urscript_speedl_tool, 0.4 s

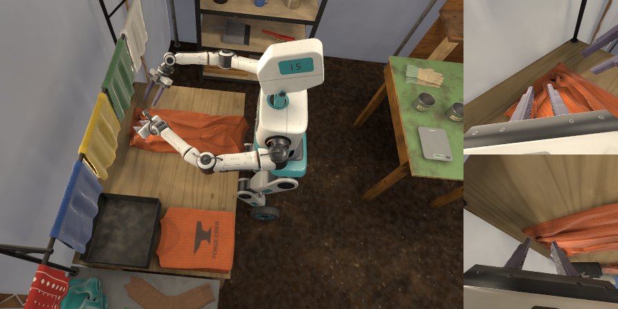R -379 1427 1053, -46 69 -55, 76 0 -64, 56. L -421 1444 897, -59 67 45, 61 0 79, 37. Base. Camera 2304, 5 89 45, 100 -6 0

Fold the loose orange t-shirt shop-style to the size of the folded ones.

speedl(in_tool([0.000, 0.000, 0.000, 0.00, 0.00, 0.00]), a=5) # right
rq_move(144) # right
speedl(in_tool([-0.023, -0.056, -0.075, -0.15, -0.02, 0.14]), a=5) # left
rq_move(167) # left
set_base([0.000, 0.000, 0.000])
